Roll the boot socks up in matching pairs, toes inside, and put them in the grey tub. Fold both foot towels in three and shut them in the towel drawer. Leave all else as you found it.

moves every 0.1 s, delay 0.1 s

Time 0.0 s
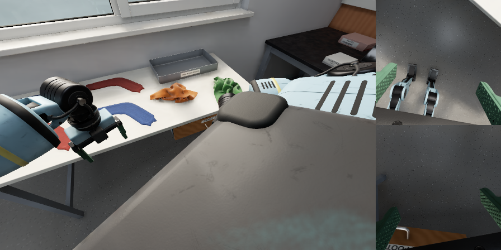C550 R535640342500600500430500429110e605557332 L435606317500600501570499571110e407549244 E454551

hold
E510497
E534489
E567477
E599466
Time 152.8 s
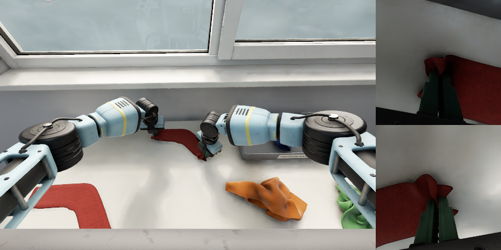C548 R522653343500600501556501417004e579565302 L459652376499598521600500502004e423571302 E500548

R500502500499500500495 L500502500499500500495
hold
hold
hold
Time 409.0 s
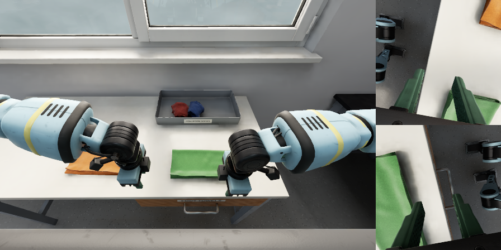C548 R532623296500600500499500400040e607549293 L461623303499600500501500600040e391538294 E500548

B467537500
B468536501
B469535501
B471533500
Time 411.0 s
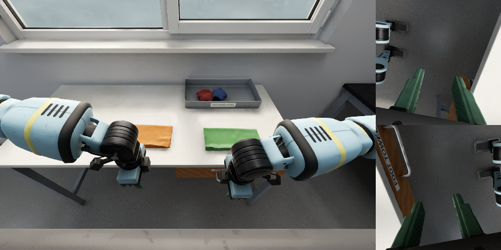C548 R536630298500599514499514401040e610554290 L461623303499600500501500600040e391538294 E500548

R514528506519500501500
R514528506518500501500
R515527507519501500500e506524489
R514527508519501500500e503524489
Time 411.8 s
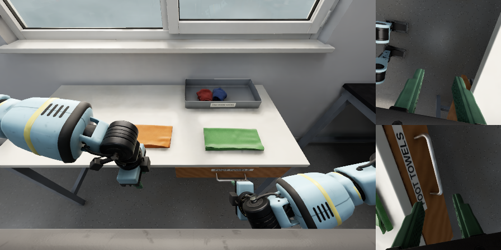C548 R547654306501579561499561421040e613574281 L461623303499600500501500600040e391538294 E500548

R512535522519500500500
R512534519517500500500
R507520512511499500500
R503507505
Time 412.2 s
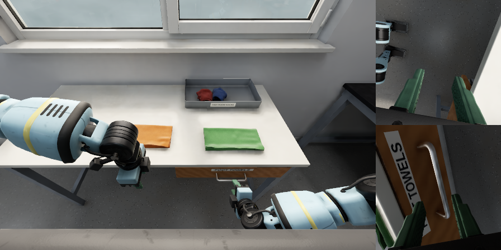C548 R553670315501559581499581441037e611589273 L461623303499600500501500600040e391538294 E500548

hold
hold
hold
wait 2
R500504507
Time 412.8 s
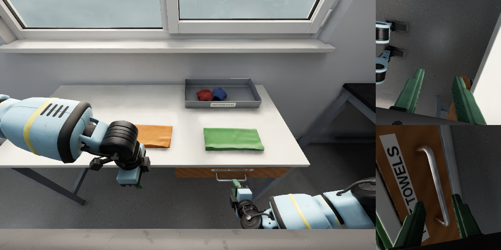C548 R553671315501557582500582443037e611589273 L461623303499600500501500600040e391538294 E500548

R500509513500501500496
R500512515
R500512515500500500497
R500512515
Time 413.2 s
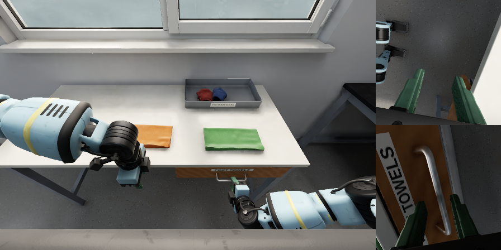C548 R553675322501557582499582443030e608590274 L461623303499600500501500600040e391538294 E500548

R500510514
R501506508
Re497498503
hold
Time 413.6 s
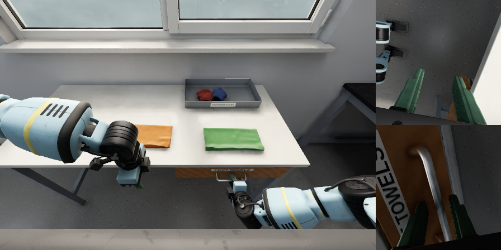C548 R554678325501557582499582443030e606591275 L461623303499600500501500600040e391538294 E500548

R500500501500500500490
R500501500
hold
hold
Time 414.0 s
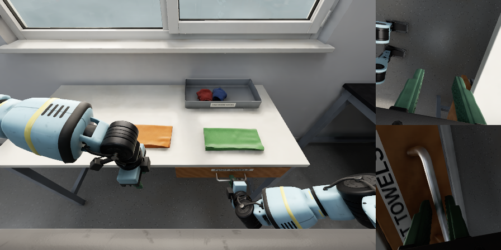C548 R553679326501557582499582443020e605591276 L461623303499600500501500600040e391538294 E500548

R500500500500500500490
hold
hold
R500499501500500500490
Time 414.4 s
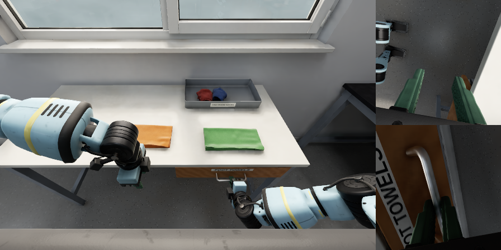C548 R553679326501557582499582443010e605591276 L461623303499600500501500600040e391538294 E500548

hold
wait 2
R500499496
R500498491
R500498482
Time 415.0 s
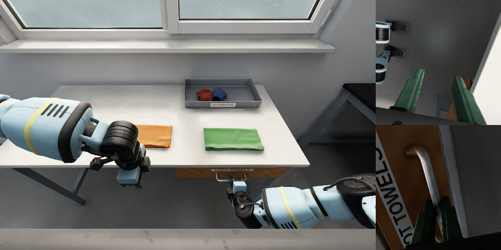C548 R553679324501557582500582443010e605591275 L461623303499600500501500600040e391538294 E500548

R500498474
R500498467
R500498464e506505490
R500498462500501501500e506507487
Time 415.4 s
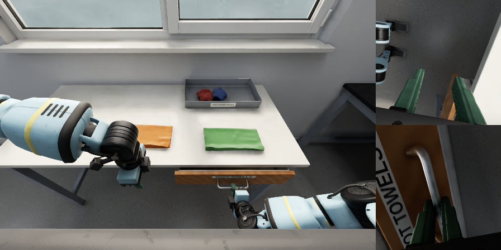C548 R553679313501557582500582443010e607594271 L461623303499600500501500600040e391538294 E500548

R500498462e510510479
R500498461
R500498461
R500498461
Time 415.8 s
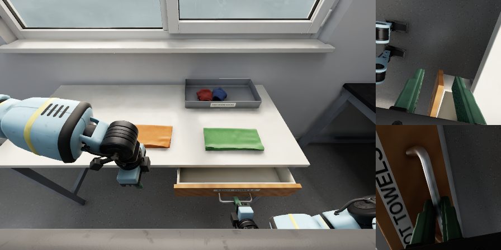C548 R553679298501557582500582443010e610598263 L461623303499600500501500600040e391538294 E500548

R500498461
R500498461e502508486
R500497461e504509481
R500497461e506510475
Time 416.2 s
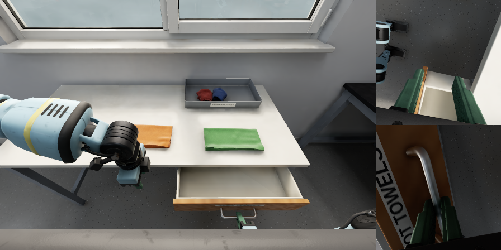C548 R553679283501557582500582443010e611602256 L461623302499600500501500600040e391538294 E500548

R500497463
R500497475
hold
hold
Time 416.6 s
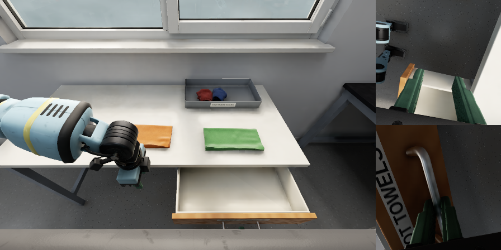C548 R553679274501558582500582442010e612604251 L461623303499600500501500600040e391538294 E500548

hold
R500497487
R500497479
R500497480e503503486
hold
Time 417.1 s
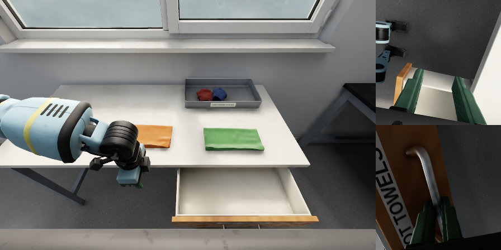C548 R553679269501557582500582443010e612605247 L461623302499600500501500600040e391538294 E500548

hold
hold
R500497487
R500497478
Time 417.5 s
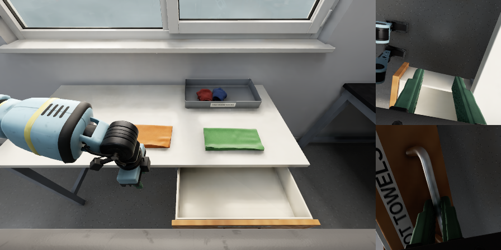C548 R553679268501558582500582442010e612606246 L461623303499600500501500600040e391538294 E500548

R500497480e502503486
hold
hold
hold
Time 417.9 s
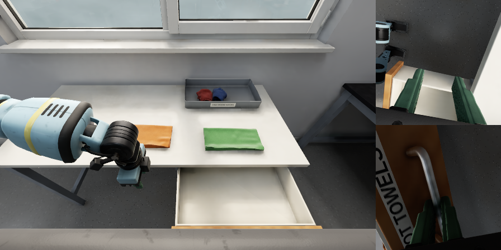C548 R553679264501558582500582442010e612607244 L461623303499600500501500600040e391538294 E500548

R500497487
R500497478
R500497480e502503486
R500497490
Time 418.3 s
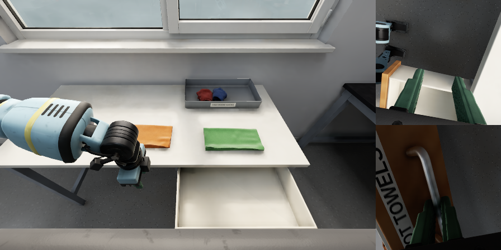C548 R553679259501557582500582443010e612608240 L461623303499600500501500600040e391538294 E500548

hold
hold
R500497486
R500497478e501503484
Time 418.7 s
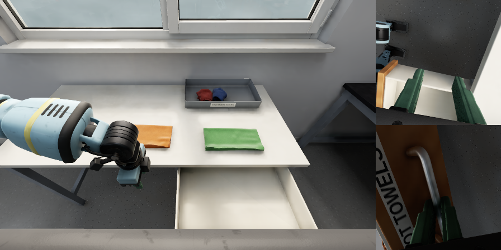C548 R553679258501557582500582443010e612608239 L461623303499600500501500600040e391538294 E500548

R500497480
hold
R500497496
hold
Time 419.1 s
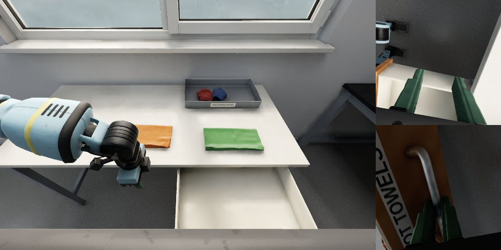C548 R553679253501557582500582443010e612609236 L461623303499600500501500600040e391538294 E500548

R500497495
R500497486
R500496478e501502484
R500496480e502502485
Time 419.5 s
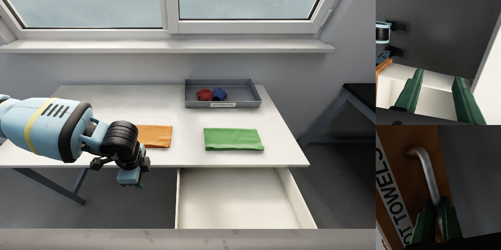C548 R553679251501557582500582443010e612609233 L461623303499600500501500600040e391538294 E500548

hold
hold
hold
R500496486
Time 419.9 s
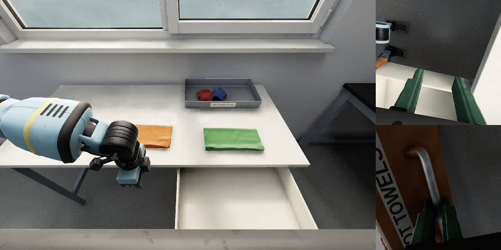C548 R553679248501558582500582442010e612609231 L461623302499600500501500600040e391538294 E500548

R500496478
R500496480e500501485
R500496490
hold
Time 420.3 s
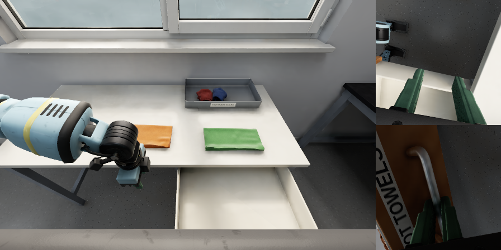C548 R552679243501558582500582442010e612610228 L461623303499600500501500600040e391538294 E500548

hold
R499498498
R499499500
R499499501
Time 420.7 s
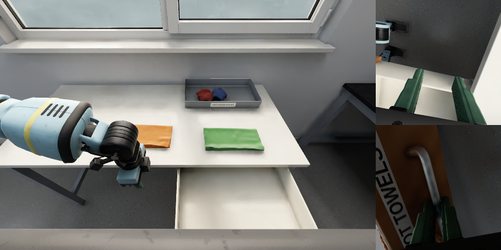C548 R552679243501558582500582442010e612610228 L461623303499600500501500600040e391538294 E500548

hold
hold
R499499501500501501510 L500500502500502500500
R499499501500501501520 L501500503500504500500
L501500503500505500500
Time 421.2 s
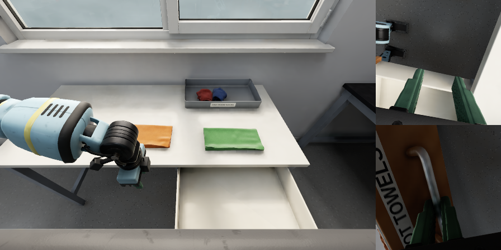C548 R552679243501558582500582442010e612610228 L461623303499600500502500600040e391538294 E500548

R500500498 L501500503500505500500
R500496493 L502499503500505500500
R500492488 L502499503500505500503
R500490486e503498488 L501500503500505500500
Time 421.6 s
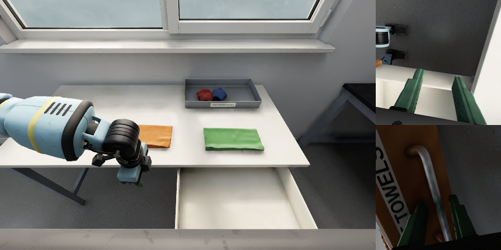C548 R552678241501558582499582442030e612610226 L462623304499600500510500599040e392538295 E500548

R500488488501500500500e506496485 L501500503500504500500
R501478495e509493490 L501500503500504500500
R502468502502500500497e514489493 L501500503500505500500
R501462506503500500500e516486492 L501499504500505499500
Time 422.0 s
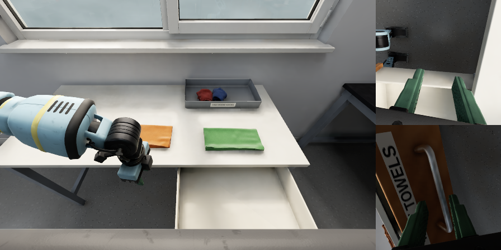C548 R552672237501557582499582443030e615608222 L462623305499600500516500599040e393538295 E500548

R502461506503500500500e516485488 L501499503500505499500
R502461506503500500500 L501500503500505500500
R502463508503500500500 L502501503500505500500
R502471522505500500500 L502500503500505500500
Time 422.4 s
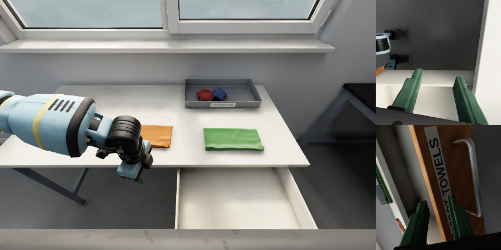C548 R553653240501554584499584446027e622601218 L463623307499600500525500597043e393537296 E500548

R501481536506500500503 L501499503500505500500
R501486542506500500500 L501500504500504500500
R502486542506500500500e506493520 L501500504500504500500
R502486542506499500500e505492521 L501500503500505500500
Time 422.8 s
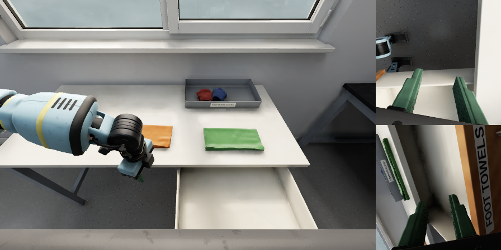C548 R554645255502548588499588452030e625598225 L463623308500600500531500595043e394537296 E500548

R501487542504500500500 L501499503500505500500
R500490542499500500500 L501500503500505500500
R498493541494500500503 L501500503500505500503
R497494540492500500500 L502500503500505500500
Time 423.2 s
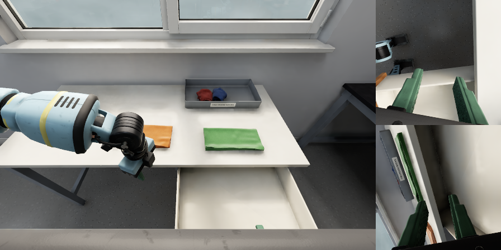C548 R554640271501545589499589455030e627595231 L464623310499600500538500593043e395537296 E500548

R497495540492500500500e501491525 L502500503500505500500
R497495540492499500500e501490527 L501500503500505500500
R497494540491499500503 L501500503500504500500
R498495539491500500500 L501500503500504500500
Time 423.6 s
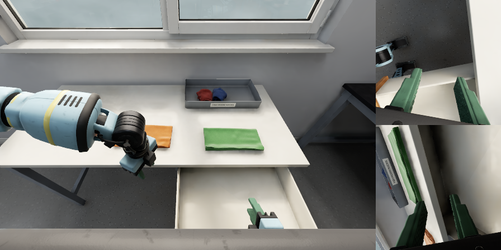C548 R553638291501557582499583443036e628590244 L464623311499600500545500589046e396537297 E500548

R497494538491501500500 L501499504500505500500
R496495530489504501500 L501500503500505500500
R494494521487507502504 L501500503500505500500
R493494516486508503500 L501500503500505499500
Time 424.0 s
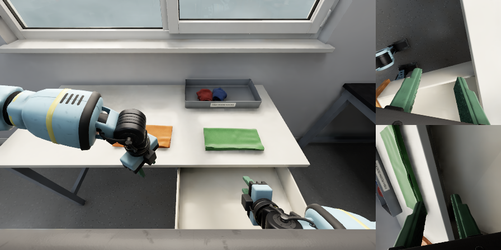C548 R552635305503568573495573432040e625589254 L465622312499600500551500586046e396537297 E500548

R493494516486509503500e486499526 L501500503500505499500
R493494516486509502500 L501500503500505500500
R494493516486509502504 L501500503500505500500
R494493516486509502500 L501500503500504500500
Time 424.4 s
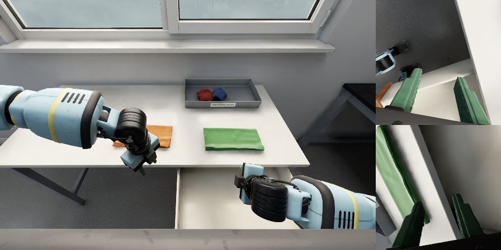C548 R549633311508581559484559421040e620589262 L465622314500600500557500582046e397537297 E500548

R493493516486509502500 L501500503500504500500
R492493515486509503500 L502500503500505500500
R492493514487509503503 L502500503500505500503
R491493508489511504500 L501500503500505500500e503496501
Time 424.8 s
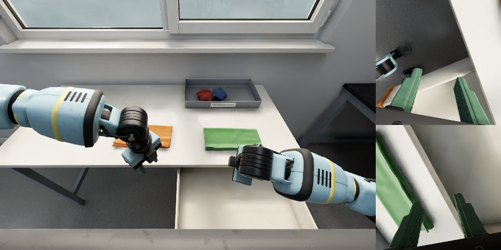C548 R546630318512591539471541413044e612588272 L466623315500600500563500578046e397537298 E500548

R490494501491513505500 L501500503500505500500
R490495498492513505500e489498511 L501499503500505500500
R489496497492513505500e492493513 L501500503500505500500
R488494498493514505500e493490513 L501499504500505500500
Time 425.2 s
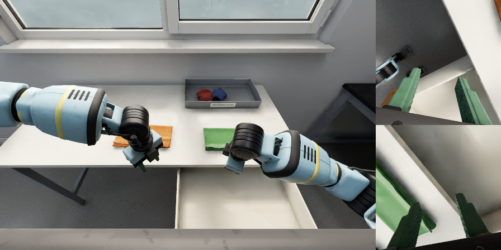C548 R542627320510597521451524416047e605588279 L467623316500600500569500572049e399537298 E500548

R488494498492514505503e493490512 L501500503500504500500
R489494498492514505500e495490511 L501501503500504500500
R488494498492514506500e496490510 L501500503500505500500
R488494498492513506500e497490509 L502499503500505500500
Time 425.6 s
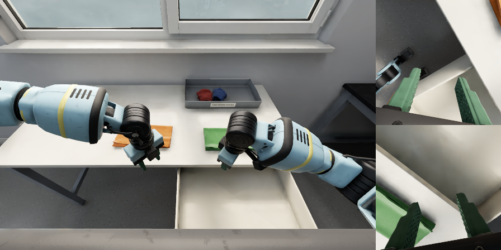C548 R536624319505599509433510427050e602583284 L467623318500600500574500567049e399537299 E500548

R490495498493512505500e497490508 L502500503500504500500
R493497498496508503500e498494505 L501500502500503500500
hold
R500499500
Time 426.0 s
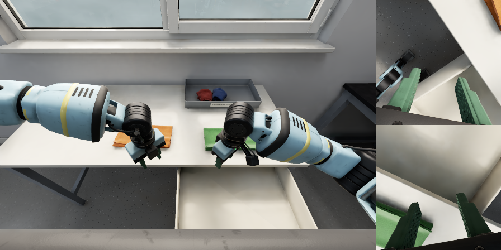C548 R533622318500600500422500437050e602581286 L468622319500600500577500563049e400537299 E500548

hold
hold
hold
B500501500
B501504500
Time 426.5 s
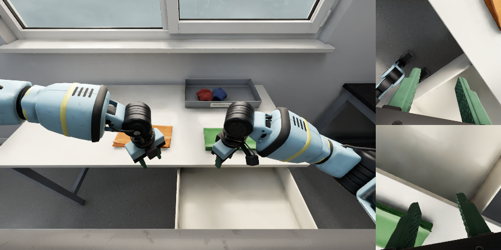C548 R533622318500600500422500437050e602580286 L468622319500600500577500563049e400537299 E500548

B501509500
B501515500
B501520500
B502524500
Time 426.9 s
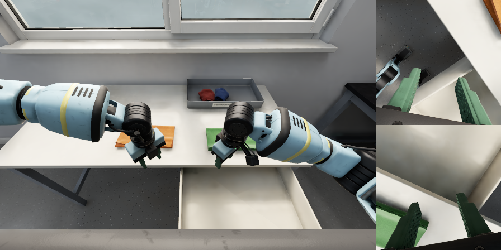C548 R533622318500600500422500437050e602580286 L467622319500600500577500563049e400537299 E500548

B502528500
B503531500
B503533500
B503535500
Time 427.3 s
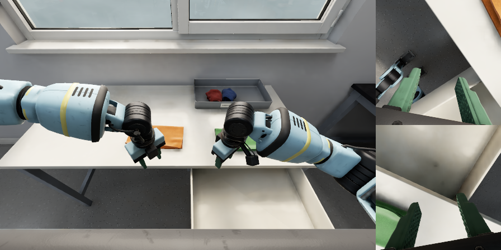C548 R533622318500600500422500437050e602580286 L468622319500600500577500563049e400537299 E500548

B502537500
B502537500
B503536500
B503535500
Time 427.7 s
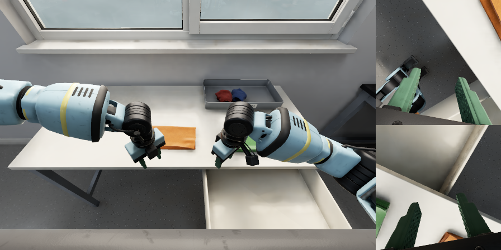C548 R533622318500600500422500437050e602580286 L468622319500600500577500563049e400537299 E500548

B503534500
B502532500
B502528500
B502524500
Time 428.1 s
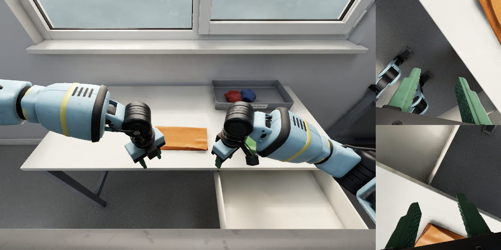C548 R533622318500600500422500437050e602580286 L468622319500600500577500563049e400537299 E500548

L501500500 B502520500
B501516500
B501511500
B500506500
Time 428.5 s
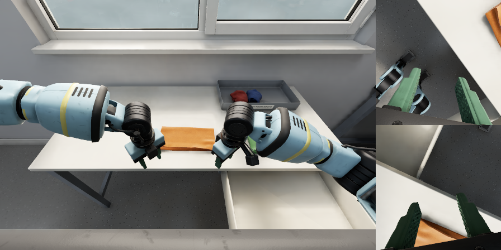C548 R533622318500600500422500437050e602580286 L468622319500600500577500563049e400537299 E500548

hold
hold
hold
hold
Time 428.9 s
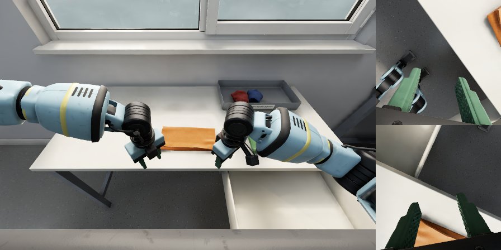C548 R533622318500600500422500437050e601580286 L467622319500600500577500563049e400537299 E500548

hold
R499506515500507501500 L501506516500507499503
R499512531499514502503 L503511532501514497504
R498515537498516503500 L504514539501516497500
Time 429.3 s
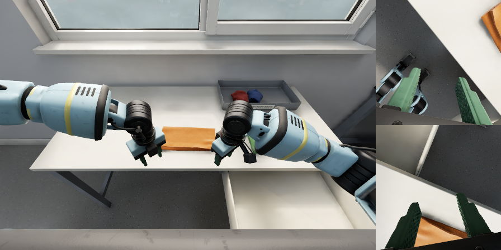C548 R532625325498600500416499445052e599581287 L468625326502600500583499555053e401539300 E500548

R498514537499516503500 L504514539501516497500
R498514536500516503500 L504514538501516497500
R498514537500517503500 L503514538501516496500
R498514537499517503500 L504513538502517496500
